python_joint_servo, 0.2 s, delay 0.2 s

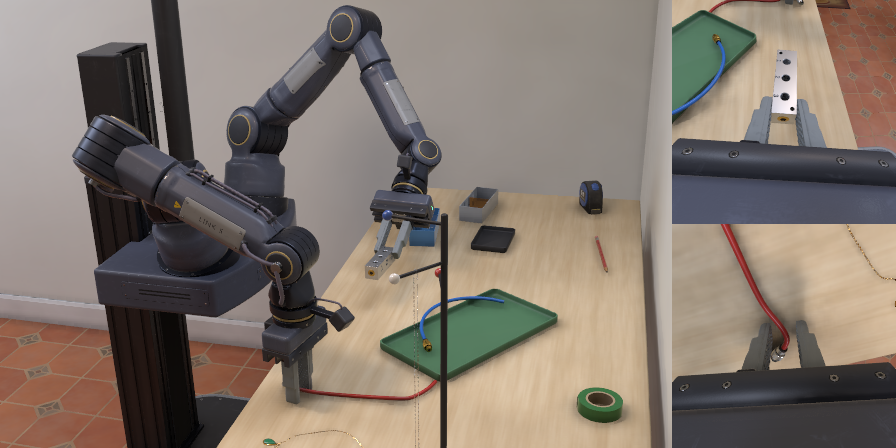R joints 75 41 55 89 -56 65 7, 403 -516 13, 0 0 -100, -21 -98 0, 25. L joints -22 51 -3 96 63 46 54, 450 -138 86, -10 -84 -53, -99 11 0, 25. Torso joints 449. Camera 818 -1571 734, -29 88 -37, 96 29 -4
right.servo_j([1.302, 0.710, 0.952, 1.551, -0.982, 1.142, 0.122])
right.gripper.move(0.025)
left.servo_j([-0.377, 0.885, -0.054, 1.669, 1.093, 0.798, 0.942])
left.gripper.move(0.025)
torso.move(0.449)

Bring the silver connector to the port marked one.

right.servo_j([1.302, 0.712, 0.952, 1.549, -0.983, 1.144, 0.121])
right.gripper.move(0.000)
left.servo_j([-0.374, 0.886, -0.052, 1.670, 1.095, 0.798, 0.938])
left.gripper.move(0.000)
